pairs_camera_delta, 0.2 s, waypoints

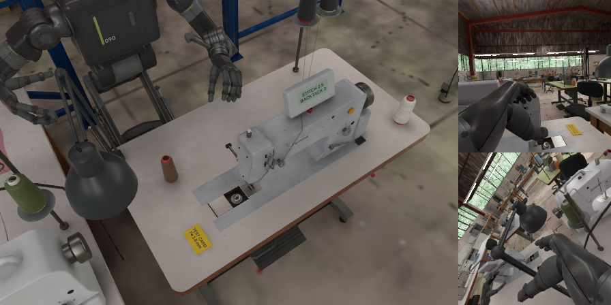R -449 -145 931, 94 -11 32, 21 93 -31, 96, tips 15 -12 123, 21 106 124, 4 106 125, -13 107 122, -28 104 102. L -32 -165 1101, -17 99 -1, -55 -8 83, 68, tips 15 -5 125, 21 -88 126, 4 -89 125, -12 -90 122, -27 -91 108. Camera 1051, -3 -59 -80

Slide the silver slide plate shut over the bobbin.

R: position x=+0 y=+0 z=+0 rotation rx=-0.1 ry=+0.1 rz=-0.1 | L: position x=-21 y=+42 z=-15 rotation rx=+6.7 ry=+7.6 rz=-1.5 grip=+1 thumb thumb_x=+0 thumb_y=+1 thumb_z=+0 index index_x=+0 index_y=-1 index_z=+0 middle middle_x=+0 middle_y=-1 middle_z=+0 ring ring_x=+0 ring_y=+1 ring_z=+0 little little_x=+0 little_y=+0 little_z=-1
